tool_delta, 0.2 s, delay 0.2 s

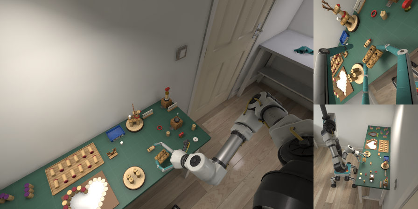R 22 834 378, -50 71 50, 50 71 -50, 82, tips 0 -52 200, 39 23 200, -40 22 200. Base. Camera 940, 0 76 65, 100 0 0

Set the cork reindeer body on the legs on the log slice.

R399459508500502502485t500500500i491499499m509499499 B500500500
